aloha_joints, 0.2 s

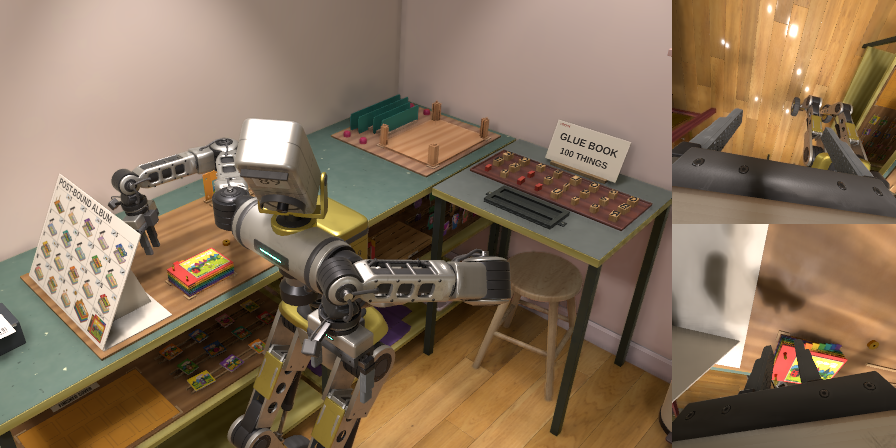R joints 90 127 -89 121 -83 98 -128, 146 -497 121, -12 14 -98, -85 -52 3, 29. L joints 23 117 6 116 127 -104 26, 272 378 328, 0 0 -100, 0 -100 0, 110. Torso joints 369. Base. Camera 870 986 1185, -59 -60 -54, -71 70 -1
[0.396, 2.044, 0.104, 2.019, 2.214, -1.814, 0.458, 1.00, 1.575, 2.224, -1.557, 2.103, -1.441, 1.718, -2.226, 0.27, 0.369, 0.000, 0.000, 0.000]

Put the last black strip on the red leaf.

[0.406, 2.042, 0.100, 2.022, 2.214, -1.817, 0.460, 1.00, 1.576, 2.228, -1.556, 2.105, -1.441, 1.718, -2.228, 0.27, 0.369, -0.024, 0.000, -0.001]
